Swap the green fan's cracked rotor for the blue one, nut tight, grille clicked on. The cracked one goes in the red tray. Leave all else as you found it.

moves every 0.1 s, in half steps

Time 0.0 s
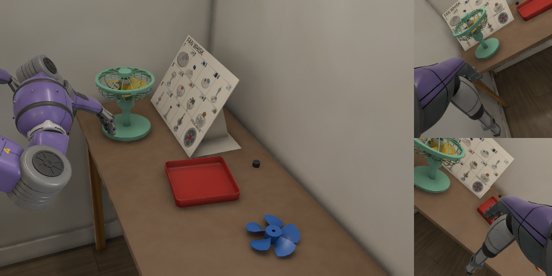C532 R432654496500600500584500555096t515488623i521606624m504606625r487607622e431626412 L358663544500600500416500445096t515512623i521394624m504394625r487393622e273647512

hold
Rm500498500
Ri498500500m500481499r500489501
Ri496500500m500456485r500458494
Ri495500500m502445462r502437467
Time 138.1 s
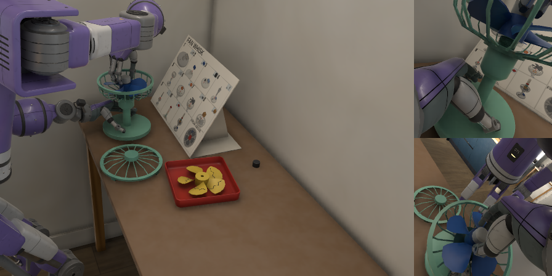C532 R444654584498600500442499419040t515519624i523574625m506575626r490541566e461596535 L445694583586549490478519404096t518506623i521394624m504394625r487393621e341662520

hold
hold
hold
Lr498502501
hold
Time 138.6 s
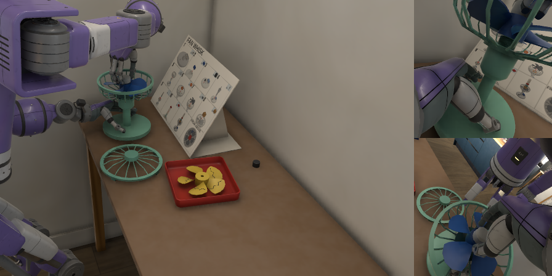C532 R445654584500600500447500415040t515519624i523574625m506575626r490541566e459596537 L445694583586549490478519404096t518506623i521394624m504394625r487393622e341662520

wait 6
Lr498503501
hold
Lt493501500
hold
Rt500503500i500498500m500497500
Rt500505500i500495500m500494500 Lt492501499
Rt499505500
R500500500500502500500t499505500i500495500m500494500
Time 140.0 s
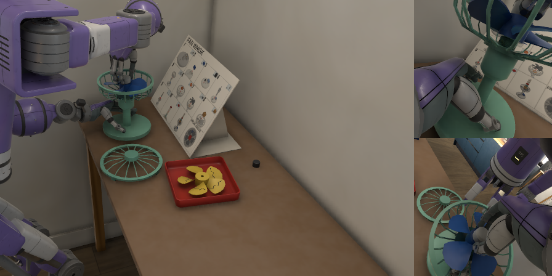C532 R445654584500600500447500415032t515523624i523570625m506570626r490541566e459596537 L445694583586549490478519404096t518506623i521394624m504394625r487393622e341662520

Rt500504500i500495500m500495500
R500500502500502500500t500504500
Rt501515496i499494498m500493497r500500499
R500502502500502500500t503530489i498487496m499486493r500500497
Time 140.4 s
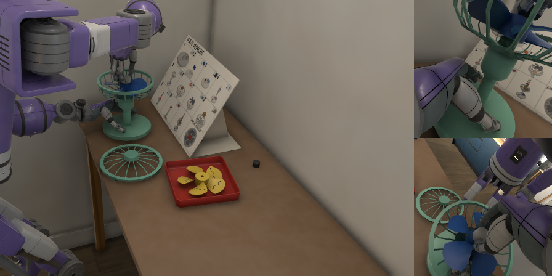C532 R445654584500600500446500416026t515526625i524567625m506567626r490541566e459596537 L445694583586549490478519404096t518506623i521394624m504394625r488393622e341662520

R500502500500506500500t504534486i498484495m499483492e507494496
R500500500500542500500t504531487i498485495m499484493r500500497e536496479
R500500500500582500500t503531487i498484495m500483493r500500497
R500500500500604502500t503529488m500484493
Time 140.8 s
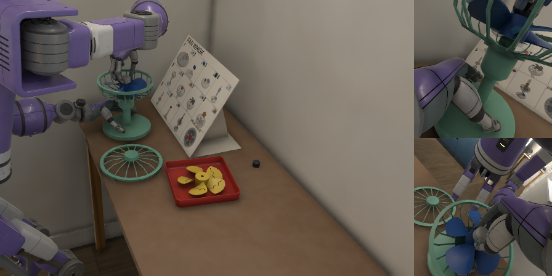C532 R445654584501600500423501436023t515528624i524566625m505566625r490541562e466596532 L445694583586549490478519404096t518507623i521394624m504394625r488393622e341662520

R500500500502612500500t502527491i498486496m500486495r500500497e598512416 Lr498502500
R500500500500614500500t502523493i498489497m500488496
R500500502500616502500t501519494i498491497m500490496r500501497e581496407
R500502502502608502500t501517495i499492498m500491497
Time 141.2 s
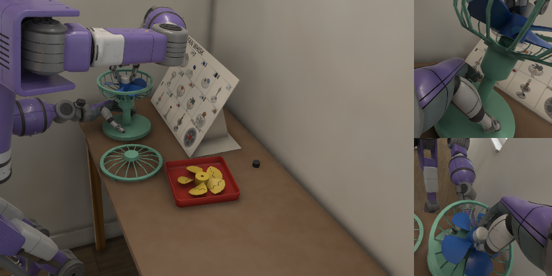C532 R445654584501600499401501514023t515527624i524566625m506566625r490541559e485597514 L445694583586549490478519404096t518506623i521394624m504394625r488393621e341662520

R500500502502606502500t500514496i499494498m500493497r500501498e551468429
R500500502500594502500r500501498e534450451
R500500502500578502500t501517495i499492498m500491497 Lr498502501
R500500502500570502500t501521493i498490497m500489496r500501499
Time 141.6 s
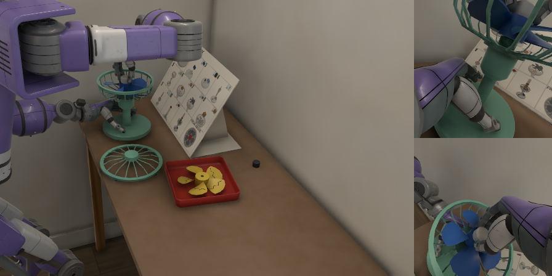C532 R444654584501600499433501574024t515527624i524566625m506566625r490542556e493588503 L445694583586549490478519404096t518506623i521394624m504394625r487393621e341662520

R500502502500570502500t502527491i498487497m500487495e506484488 Lr498502502
R500502500498574500500t502526491e504528489
R500502502500578500500t503526491
R503502503500584500500t504523492i498490496m499488495
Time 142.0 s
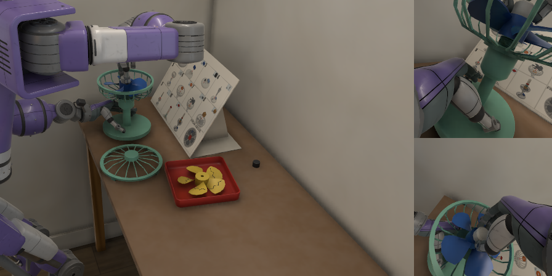C532 R444654584500600499473501596023t513528624i524565625m507566625r490543556e493590501 L445694583586549490478519404096t518506623i521394624m504394625r488393622e341662520

R503502503500600500500t504521494i498491497m499489496
R503502503500610500500t503518495i498492498m499490497 Lr497502500
R503500503500616498500t503519495e449528573
R500500502500600498500m500491497
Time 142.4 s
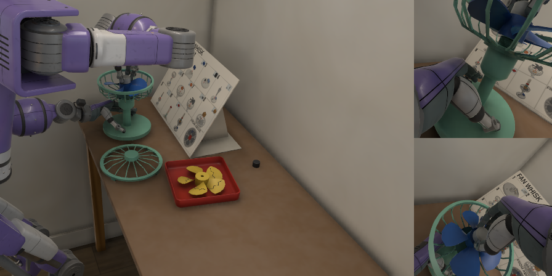C532 R445654584499600500554501584024t515527624i524565625m506565625r490543556e487597511 L445694583586549490478519404096t518506623i521394624m504394625r487393622e341662520

R500500502500558498500t502517495i499493498m500492497
Rt502515496i499494498m500493497
Rt504513497i499495499m500494498 Lr498503500
Rt504512497i499496499
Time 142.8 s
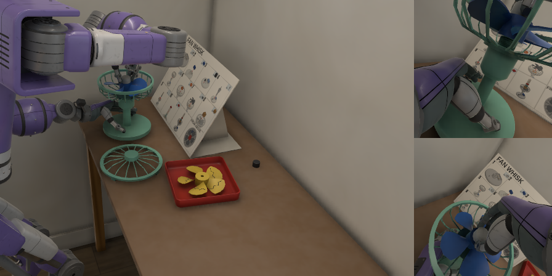C532 R444654584500600500573500568024t513526624i524565625m506566626r490543556e482599517 L445694583586549490478519404096t518506623i521394624m504394625r487393621e341662520

Rt504513497
hold
hold
Lr498502501
hold
hold
Lt493501499
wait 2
Rt503508498i499497499m500496498 L498510498
Rt500501500i500499500m500499500 L498514498
Rt500499500i500501500m500501500
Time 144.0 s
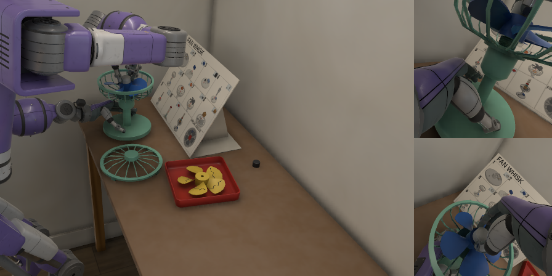C532 R445654584500600500573500568026t514526624i524566625m506566626r490543556e482599517 L445694583586549490478519404096t518506623i521394624m504394625r488393621e341662521

Rt500499500i500502500m500502500 L500516498r497502501
R502502500500496500500t500498500i500503500m500502500 L500518498
R502502500500494500500t500498500i500503500m500503500
R500502502500496500500t501495500i500505500m500506500r500499503 L500518498r495502501
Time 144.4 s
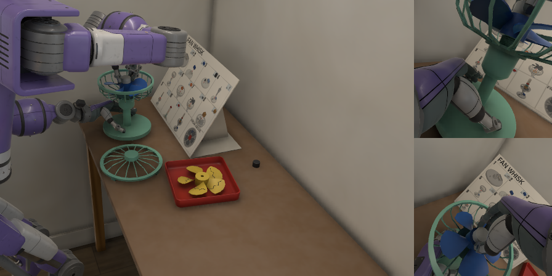C532 R445654584500600500572500570031t513523625i524569625m506569626r490543556e483599516 L445695583587549490478519404096t520506623i521394624m504394625r489393622e340662521

R500500502t501496500m500505500r500499505 Lt490501500
Rt501498500i500503500r500499505
Rt501500500r500499506 Lr494501501
Rr500499505 L501518496t489501499
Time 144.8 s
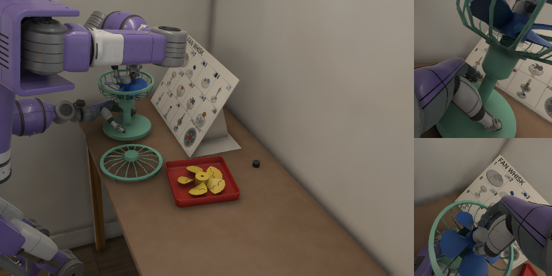C532 R445654584500600500571500570038t514520625i524573625m506574626r490541562e483599516 L445695583587549490478519404096t520506624i521394624m504394625r489394622e340662522

Rm500499500r500499504 Lr493501500
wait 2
Rr500500501 Lt488501499r493503501
hold
Lr493503501
Lr493503501
Lt488501499
Lr492503501
Rt500505500i500495500m500494500
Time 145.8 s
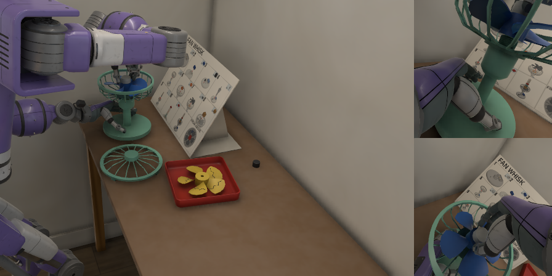C532 R445654584500600500571500570038t515520625i524573625m506573626r490540566e483599516 L445695583587549490478520404096t520506624i521394624m504394625r488393621e340662521

Rt500511500i500490500
Rt500505500i500495500m500494500 Lt488501499
R502502502500502500500i500494500m500494500
Rt502515496i499492498m500492497r500500499 Lr493504501
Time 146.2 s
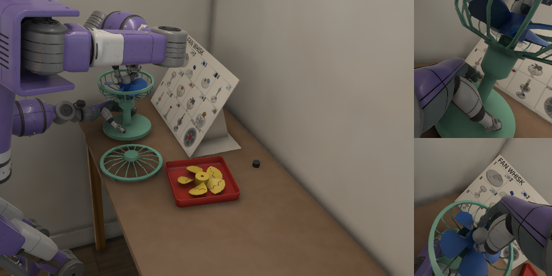C532 R445654584500600500572500570027t515525625i524567626m506567626r490540566e483599516 L445695583587549490478520404096t520506624i521394624m504394625r488393621e340662521

R500502502500502500500t504534487i497483495m500485493r500500497
Rt507549474i496476490m499478488
R502500502500502500500t507548474i496476490r500500497 Lt487501499
R502500502500506500500i496475489m499477488r500500497
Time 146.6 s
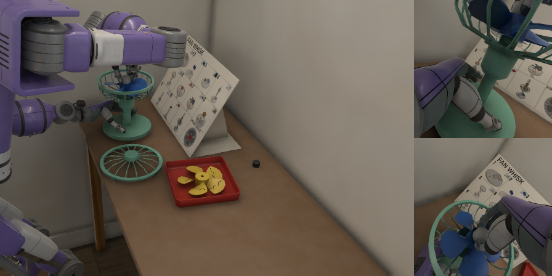C532 R444654584500600500572500569022t514528624i524565626m505565625r490541563e483599516 L445695583587549490478520404096t520506624i521394624m504394625r488393621e340662521

R502500502500516500500t507545477i497476490m500478489
R504500501498526500500t507541480i498478491m500480490r500500497
R504500501498530500500t506537484i498481493m500482492e482502521
R502500502500532500500t506532488i496485495m500485494r500501497
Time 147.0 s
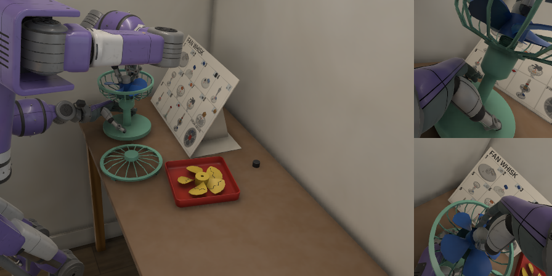C532 R444654584499600500582501557022t512528624i525564625m505566625r490541560e480600519 L445694583587549490478520404096t519506624i521394624m504394625r488393621e340662521

R502500502500534500500t506527491i497487496m500487495r500501497 Lr493503502
R502500502500534500500t507524492i497489496m500488495e478504521
R502500500500534500500t508522494i497490497m500489496r500501498e479490523
R504500499500536500500t508522493e481482523 Lt488501498
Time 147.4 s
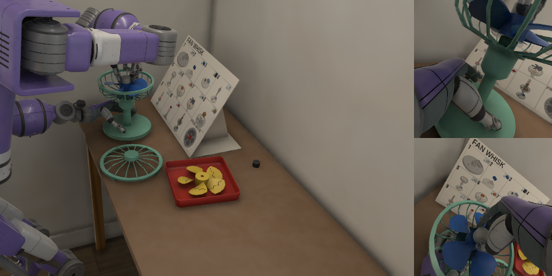C532 R445654584499600500594500535023t511527624i525565625m507566626r490542556e476601524 L445694583587549491479520404096t519506624i521394624m504394625r488393622e341662521

R502502500500534500500t509528491i497487496m499486495r499501499e479478523
R502502500498534500500t510531488i497485495m498485493e479478523 Lt489501499r492503500
R502502500498534500500t511534487i497484495m498483493r500501500e478480521 Lt490501499
R502500500500530500500t512534486i497484494e482484519 Lt491501499
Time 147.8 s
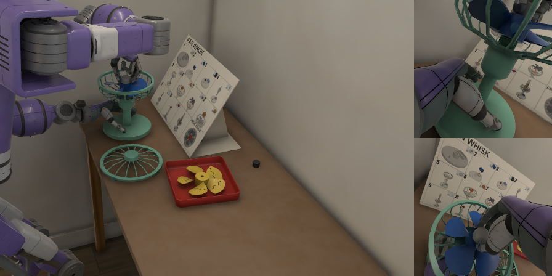C532 R445654584499600500599501511022t510528624i524565625m506565625r489543556e472596528 L445695583587549491479520404096t520506624i521394624m504394625r487393622e340662521

R502500502500516500500t513535485i497482494m500483493 Lt490501499
Rm500484493 Lt493501499
Rt514534486 Lt492501499
R502500502500502500500t514532487i495483494m499485493
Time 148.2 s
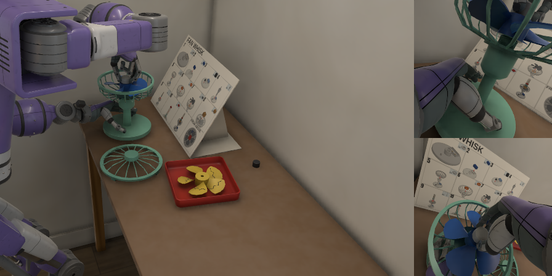C532 R445654584500600500600500505022t510528624i525564625m506565625r490543556e470595529 L445695583587549490478520405096t520506623i521394624m504394625r488393621e340662522

Rt515530489i495485495m499486494
Rt515528490i496486495m500487495
Rt516527490m500488495 Lr493504501
Rt515526491
Rt515526491i497486496m500489496 Lt491501500
hold
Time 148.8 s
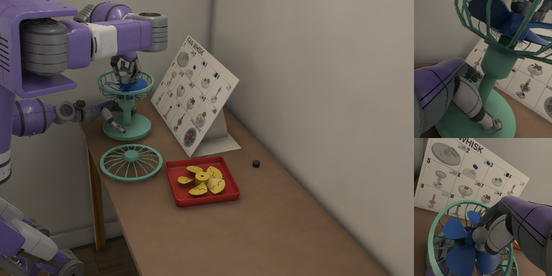C532 R445654584500600500600500505023t512527624i525565626m506565625r490543556e470595529 L445695583587549490478520405096t520506623i521394624m504394625r488393621e340662522

hold
Rt509528490i497486495m499488495
Rt508529489i497485494m499487494 Lt490501499
hold
Rt508532487i497484494m500486494 Lr492504501
Rt509536484i496482493m500484493
Rt509538483i496481493m500483493
Rt506526491i497487496m500489496
Rt501506499i500497499m500497499 L498516498t490501499
Rt500499500i500501500m500501500
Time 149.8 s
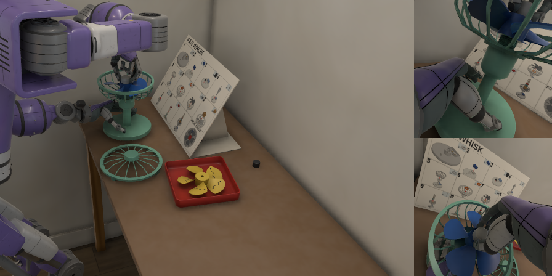C532 R445654584500600500600500505023t516527625i525565625m506565625r490543556e470595529 L445695583587549490478520405096t520506623i521394624m504394625r487393621e340662522

Rt500499500i500501500m500501500e498492502 L498514498
R500494502t501499500i500502500m500502500e499480504 L498512498t490500500
R500476502t501499500i500502500m500503500e499464504 L498512498r494504502
R504462499500496500500t500494500i500507500m500506500r500499502e506450499 L496510499
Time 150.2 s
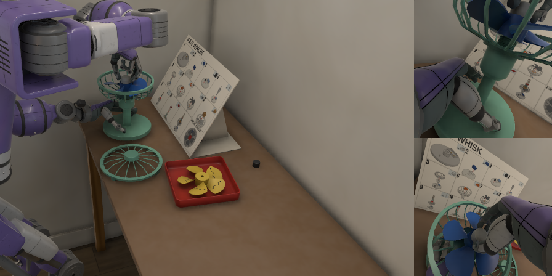C532 R445652584500600500600500504029t517524625i525567625m506568626r490543556e470591530 L446694583587549491478520404096t518506624i521394624m504394625r486393622e341662521

R516456490500486500500t499488499i499511500m500511500r500499505e521442485
R535466473498470500500t499486499i499515500m500515500r500499505e550452458
R556480448498446500500t499485500i499517500m500517500r500499505e584462417 Lt492501499r496503501
R565498427500428500500r500499505e600472383 Lr496503500
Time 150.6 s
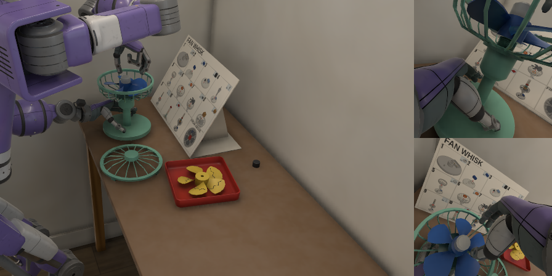C532 R452645578500600500596500527059t515509624i524583626m506584626r490542561e481581521 L445694583587549490478520404096t517506624i521394624m504394625r486393622e341662520

R556510415500418500500r500499504e595492361
R540520415498416500500t500498500r500499503 Lr497503500
R525526414498414500500
R515532414498414502500
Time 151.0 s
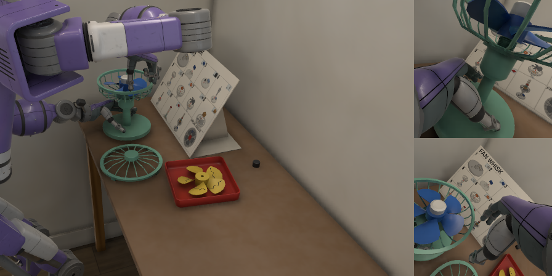C532 R461648560500600500562500578071t515504625i524590625m506590626r490541566e498580489 L445694583587549490478519404096t517506624i521394624m504394625r486393621e341662521

R504536419500416502500e524510353 L499512496t493501499r497503501
R494542421500416500500e507508371 Lr498503501
R484550424500414500500e499504389
R480556431498416502500e492512422
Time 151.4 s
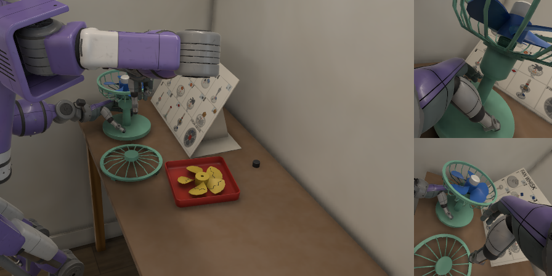C532 R460657542501600500503500600071t515503625i524590625m506590626r490540566e501582461 L445694583586549490478519404096t517506624i521394624m504394625r486393621e341662520

R478568441498418502500e493528450 Lt493501499r498504501
R480578457498422500500e500524490 Lt493501499r498504501
R489586478498430500500e505516538
R497586495500440500500 Lt494501499r499504501
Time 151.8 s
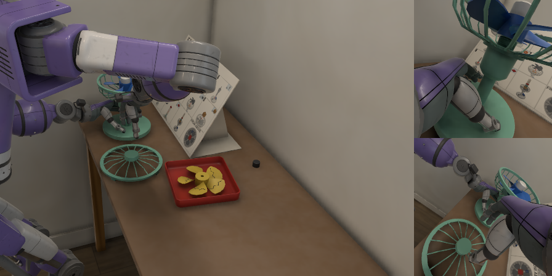C532 R456673533500600499449501586071t515503625i524590625m506590626r490540566e501587458 L445694583586549490478519404096t518506623i521394624m504394625r487393621e341662520

R502570502502458500500e504508563
R502546502502476500500e501518531
R500526498e500518508 Lr498503502
hold
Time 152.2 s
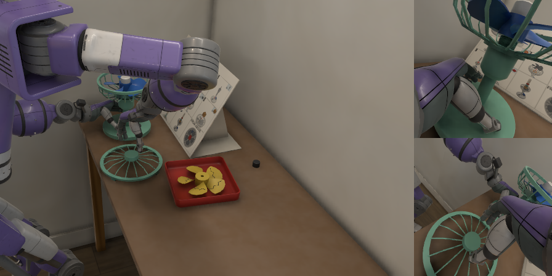C532 R455684533500600500432500573071t515503625i524590625m506590626r490540566e501589466 L445694583586550490478519404096t518507623i521394624m504394625r488393621e341662520

R502500502
L500510498
hold
Lr497503500
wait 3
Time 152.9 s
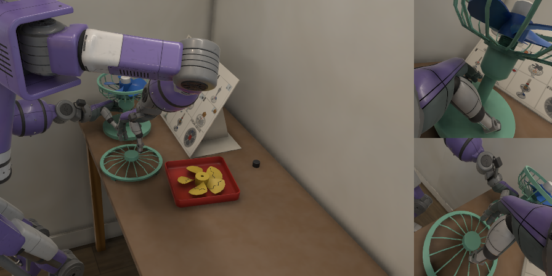C532 R456684533500600500432500573071t515503625i524590625m506590626r490540566e501589466 L445694583586549490478519404096t518507623i521394624m504394625r488393621e341662520

R500524500t500501500i500498500m500498500e498520502 Lt493501500
R500546498t500507500i500493500m500492500e497540503
R500550498t500511500i500488500m500488500e495546497
R502540500t500511500i500488500m500488500e495540495 Lt492501499
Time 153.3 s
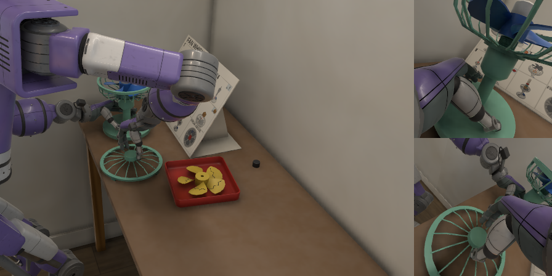C532 R456692532500600500432500573054t515511625i524581626m506581626r490540566e501596466 L445694583586549490478519404096t519507624i521394624m504394625r488394621e341662520

R502522500t500510500i500488500m500488500e495522497
Rt500510500i500495500m500494500e498508498 Lr497502501
Rt500503500i500495500m500495500
Rt501516496i499491498m500492497r500500499 Lr497502501
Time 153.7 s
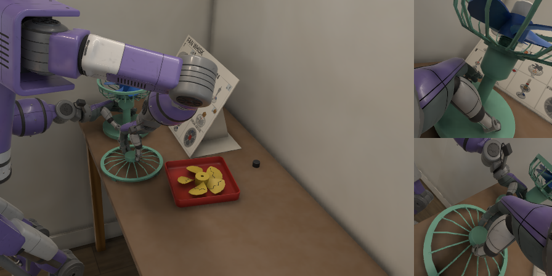C532 R456694532500600500432500573039t515518625i524572626m506573626r490540566e500599466 L445694583586549490478519404096t518507623i521394624m504394625r488393622e341662520

Rt503534488i498482495m500483493r500500497
Rt505545481i497477492m500479491
Rt504541484i498479493m499481492r500500497
Rt504539485i498477493m499480493r500500497
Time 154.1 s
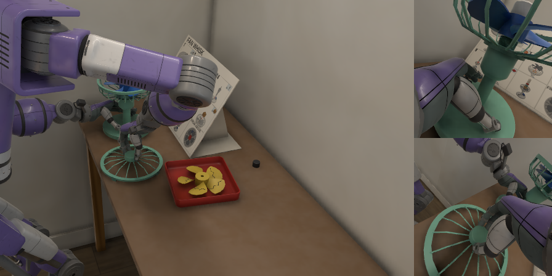C532 R456694532500600500432500573034t515521624i524571625m506571624r490540562e500599466 L445694583586549490478519404096t518507623i521394624m504394625r488393622e341662520

Rt503534489i498481495m499483495
Rt502526492i498485496m500487496r500500497
Rt501518496i498490498m501491498
Rt501513497i498492498m501493498r500501497 Lr496502501
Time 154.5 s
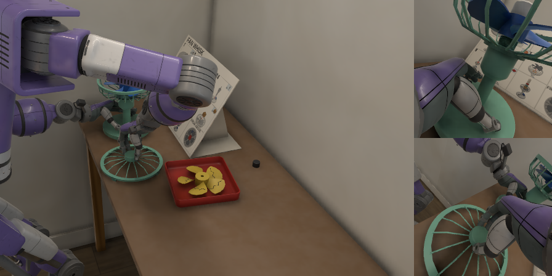C532 R456694532500600500432500573035t515520624i524570625m506570625r490541559e500599466 L445694583586549490478519404096t518507623i521394624m504394625r488393622e341662520

Rt500509499i499494499m501495499
Rt500507499i499495499m500496499r500501498
Rt500508499r500501499
Rt501513498i499493499m500495499r500501499
Rt501518496i499491498m500492498r500501499 Lr497502500
Rt502521496i498490498m500491498
Rt502520496
Ri498489498
R502498500t501517497i499490498m500492498
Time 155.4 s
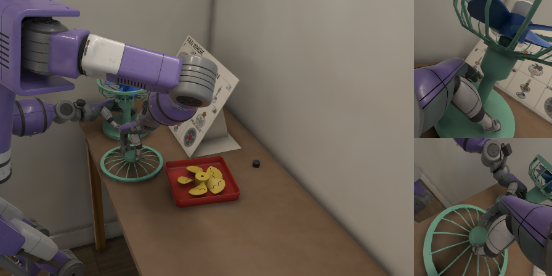C532 R456693532500600500432500573036t515519624i524570625m506570625r490543556e500599466 L445694583586549490478519404096t518506623i521394624m504394625r487393621e341662520

R502480500t501515497i499491498m500493498e500498484
R500452502t501513498i499493499e500490471
R500422502t501510499i499494499m500495499
R500402502500502500500t501508499i499495499m500496499
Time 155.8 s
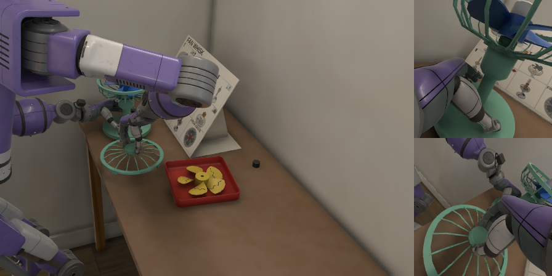C532 R456684532500600500432500573036t515519625i524570626m506570625r490543556e500596460 L445694583586549490478519404096t518507623i521394624m504394625r487393621e341662520

R500390500498504500500t501507499i499496499m500497499
R500386500498506500500t500506499r500500501
R500384502500506500500m500498499r500499502
R500388502500506500500t500509499m500497499r500499503e494456473
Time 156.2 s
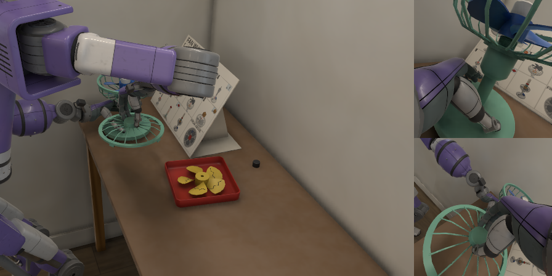C532 R456660532500600500435500576037t515518625i524570626m506570625r490543557e499586451 L445694583586549490478519404096t518507623i521394624m504394625r487393621e341662520

R498404502498506500500t501513498i499494499m500495499r500500501e496460482
R497424513498506500500t502517497i499492498m500493498r500501499e498468502 Lt492501500
R493440541t502515497e506472536 Lr497502501
R488452571500504500500t501513498i499493499m500494499e509470576 Lt492501499
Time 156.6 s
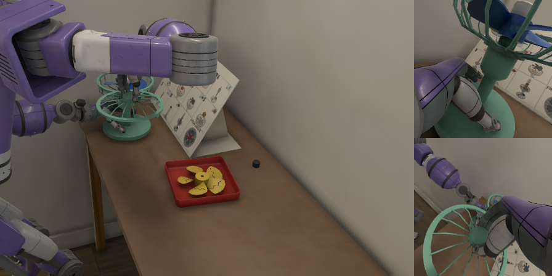C532 R455643534500600500438501578036t515519624i524570626m506570625r490543557e499579452 L445694583586549490478519404096t518506624i521394624m504394625r487393621e341662520

R481466597500506502500t501511498i499494499m500495499r500500499e509468601 Lt492501499
R477476612500508502500
R475484616500508500500t501508499i500495499m500496499
R475492616500506500500t501507499i500496499m500497499
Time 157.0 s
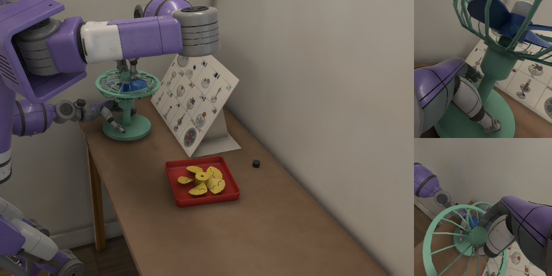C532 R450636558500600499442501581037t515519624i524570626m506570626r490543556e500573476 L445694583586549490478519404096t518506624i521394624m504394625r487393622e341662520

R477498614502506500500t500506499r500500501e476492610
R478504608t500505499m500498499r500499502e472500601
R483512588502504500500t500507499m500497499r500499503e473506580 Lt492501499
R488520562t501511499i499495499m500496499r500499501
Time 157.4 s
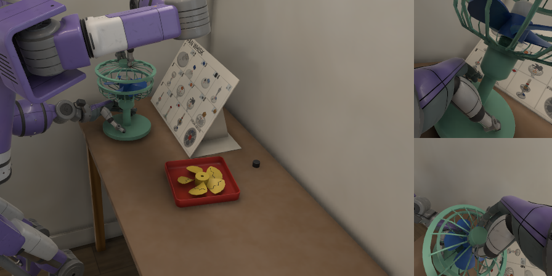C532 R445636580500600499444501583037t515518624i524570626m506570626r490542558e494573498 L445694583586549490478519404096t518506624i521394624m504394625r488393622e341662520

R497522530t501516497i499493498m500494498
R500524510t502517497i499492498m500493498r500501498
R502516502t501514498
Rt501513498i499493499m500494498 Lr497502501
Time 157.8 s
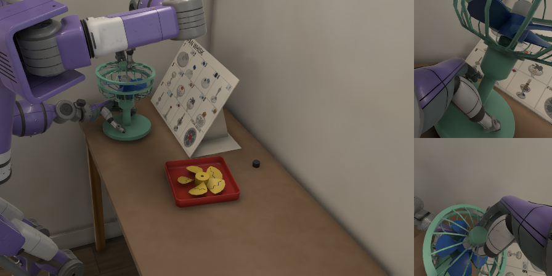C532 R445640584500600499445500583036t515519624i524570625m506570626r490543557e493575502 L445694583586549490478519404096t518506623i521394624m504394625r487393622e341662520

Rt501511498r500501499
Rt501510499i499494499m500495499
Rt501508499i499495499m500496499
Rm500497499
